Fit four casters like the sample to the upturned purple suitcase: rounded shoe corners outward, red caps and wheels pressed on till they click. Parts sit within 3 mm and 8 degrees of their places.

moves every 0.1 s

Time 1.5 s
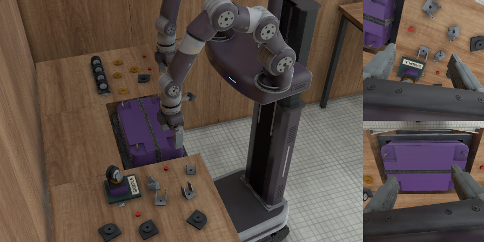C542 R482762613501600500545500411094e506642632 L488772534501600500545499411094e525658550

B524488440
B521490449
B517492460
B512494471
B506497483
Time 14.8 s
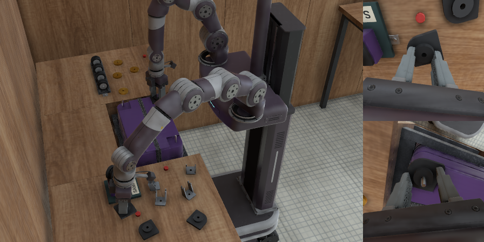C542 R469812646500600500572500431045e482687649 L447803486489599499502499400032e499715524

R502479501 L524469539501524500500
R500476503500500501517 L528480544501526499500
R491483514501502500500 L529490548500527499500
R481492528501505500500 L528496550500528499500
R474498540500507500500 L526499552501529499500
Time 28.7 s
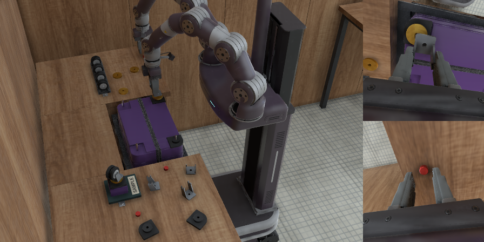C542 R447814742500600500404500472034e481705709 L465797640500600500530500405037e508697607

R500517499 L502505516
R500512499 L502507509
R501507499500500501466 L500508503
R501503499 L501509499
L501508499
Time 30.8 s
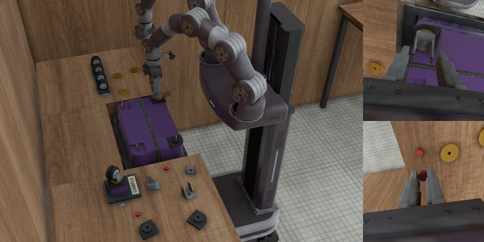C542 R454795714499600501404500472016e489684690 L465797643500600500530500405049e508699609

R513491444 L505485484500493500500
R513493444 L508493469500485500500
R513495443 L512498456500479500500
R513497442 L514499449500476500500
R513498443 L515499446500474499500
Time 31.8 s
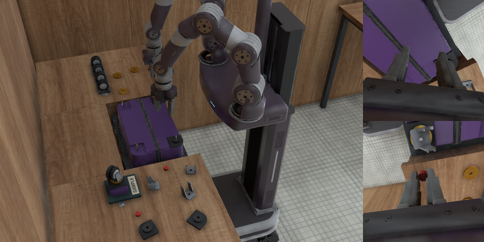C542 R466792658499600502404500471016e500674659 L478794597500600501588501452049e518682583

R509505460e498501481 L515502445499474500500
R507506471e495502486 L515503445499474500500
R504504485e496502492 L515503445499474500500
Re499501498 L515504445499474500500
R501500499 L515505445499474499500
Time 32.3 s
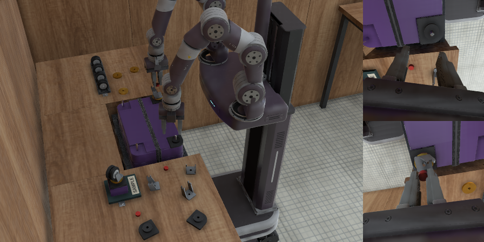C542 R469794646500600500404500471016e499674653 L487796566499600502600501503049e523679569

L515505445499474499500
L515506445498474500500
L515506445498474500500
L515507445499474499500
L515508445499474499500
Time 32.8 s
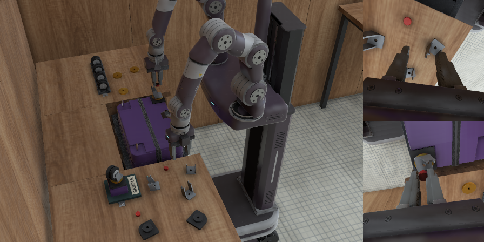C542 R469793645500600500404500471016e499674653 L495799537500600502587499550049e524680554

L515509445498474499500
L515509445498474500500
L515509445498474500500
L515510445499474499500
L515511446499474499500
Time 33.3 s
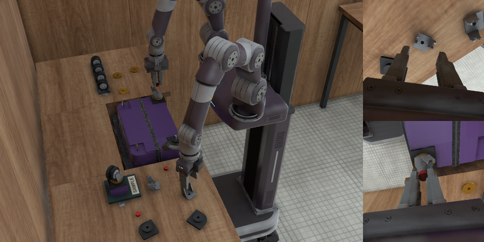C542 R469793645500600500404500471016e499674653 L503804509500600502554499584049e526686537

L515511447499475500500
L514511449499476500500
L513511452498477499500
L510509462498482499500
L508507473499487500500
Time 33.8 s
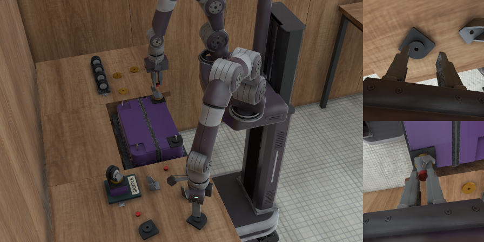C542 R469793645500600500404500471016e499674653 L510809485500600501517499598049e529695522

L504504485499493500500
hold
hold
hold
L501500500
hold
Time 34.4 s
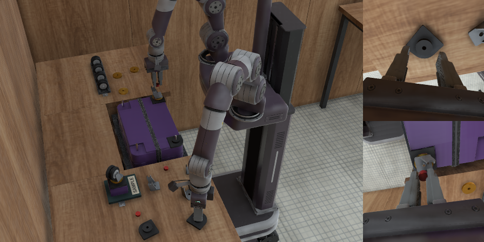C542 R469793645500600500404500471016e499674653 L510810483500600500513500599049e529697520

R500501501
hold
hold
hold
R500505501 L499508501500501500500
R500510502 L498515501
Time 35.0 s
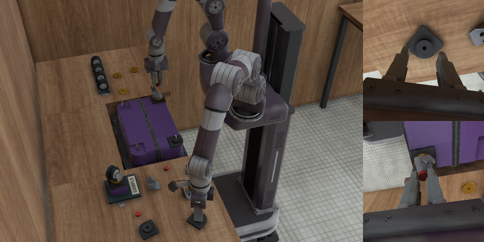C542 R469794646500600500404500471016e498675653 L510811483500600500514500599049e529698519

R499512501500499500500 L498518501
R500512500 L499516501
R501512500500500500500 L500511501
R501511501 L501507500499500500460
R500506501 L501504500500500500460
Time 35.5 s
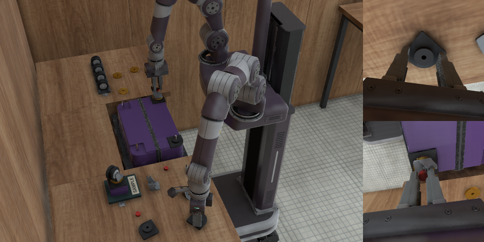C542 R469800646500600500404500471016e493679652 L510818483500600500514500599049e527702517

L500502501500500500462
R500501500
R500501500
hold
hold
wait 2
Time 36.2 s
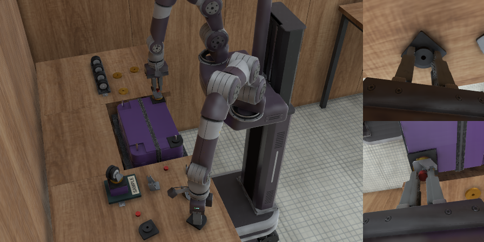C542 R469801646500600500404500471016e492679652 L510818483500600500514500599032e527703516

R500506500 L501495500
R500511500 L500488501500502500500
R500510500 L496477506500507500500
R501507501500500500510 L491470514500514500500
R500504501500500500506 L483470525500524500500
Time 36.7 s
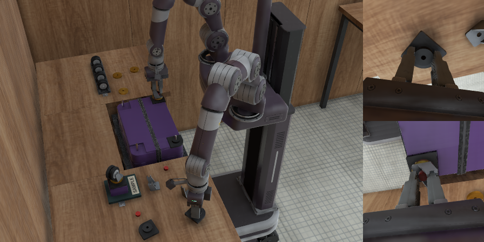C542 R468805645500600501404500471018e489682651 L508811485500600500521500598032e528696521

L475474536501532500500
L469481542501536500500
L467487545501537500500
L467493546501538500500
L467496547501538500500
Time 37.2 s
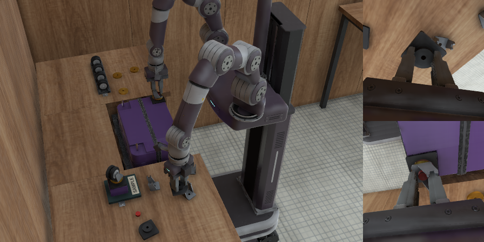C542 R468805646500600501404500471022e489682651 L492800507501600499578500563032e521688537

R502498501 L467497547501538501500
R504495502 L467499547501539501500
R511496504 L467500547501539500500
R517499505 L467500547501538500500
R513503504 L467500547501538501500
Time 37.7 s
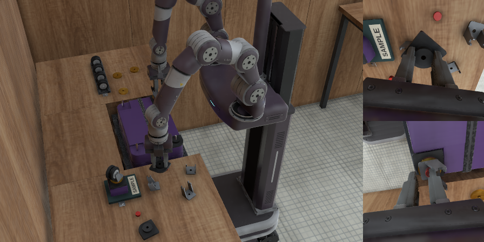C542 R472804647500600501404500471022e492680651 L474800531501600499600499497032e512688550

R506505502 L466500546501538501500
R501509500 L468500544501537501500
R500512500 L471501541501534500500
R500512500 L476501534500527500500
R500514500 L481501525500519501500
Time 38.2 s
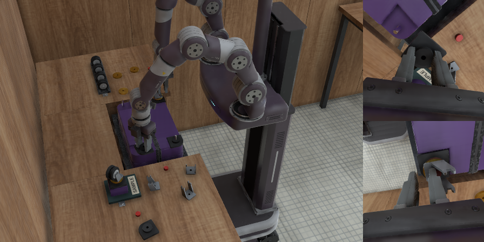C542 R474806647499600500404499471021e490681651 L460799551500600499582499443032e503691561

R500514500500500499500 L489501513501511501500
R500513500
R500508500
R500502500
R500501500
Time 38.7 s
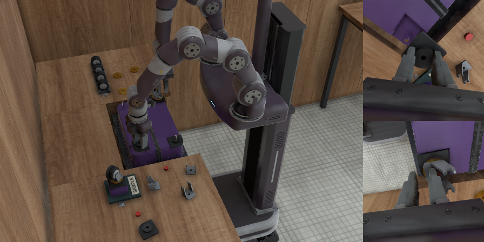C542 R474806647499600500404499471022e491681651 L456800555500600500573500432032e502692563

hold
hold
hold
R500495500 L498501505
R500487500 L495502510
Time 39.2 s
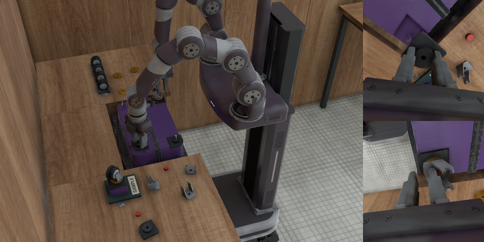C542 R474804647500600500404500471022e491681651 L455800557500600500573500432032e502692563

R501478500 L493503514
R500475502500499500540 L493504515500501500500
R493482513500497500500 L494505514
R485491526500494500500 L494505511
R479497537500492500500 L496507507
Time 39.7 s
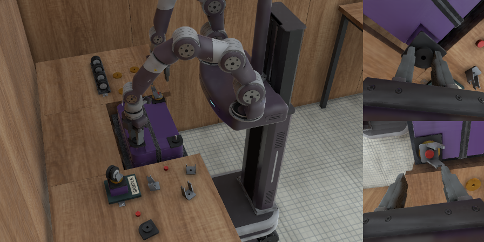C542 R469795654500600499406500465062e499674657 L451802563500600500573500431032e499694567

R476500542501491500500 L499508503
R475502545501490500500 L501509500
R475503545501490500500 L501508499
R475505545501490500500 L501505500
R475508545501490500500
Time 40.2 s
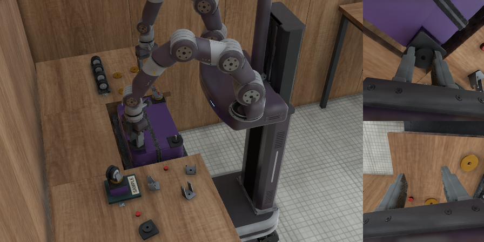C542 R457796675500600499413500450062e491678669 L451806564500600500573500431031e497697567

R475510545502490500500
R475513545502490501500
R476515544501490501500
R477517543501491501500
R478518540501491500500
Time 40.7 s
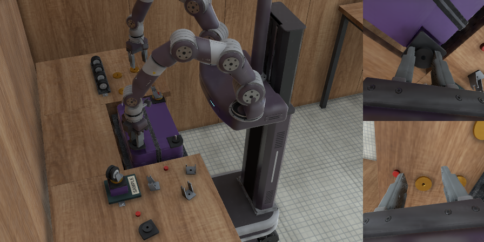C542 R443804701500600499425500434062e480689683 L451806564500600500573500431031e497697567

R480518536501492500500
R484515529501493501500
R489512521501495501500
R494507511
R498503504
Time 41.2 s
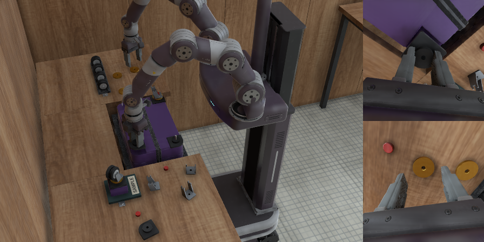C542 R436810712501600499431500428062e474698691 L451806564500600500573500431031e497697567

hold
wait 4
R501499499
hold
hold
hold
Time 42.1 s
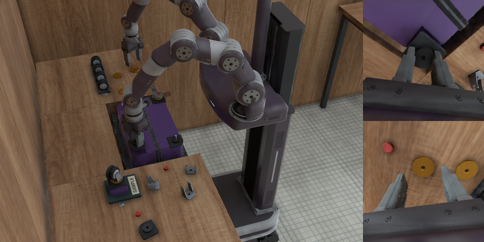C542 R436810712500600500431500428062e474698691 L451806564500600500573500431031e497697567

R501509500 L500508500
R502518500 L500515499
R501521500 L500516499
R500519500 L501514500
R501514499 L500510500
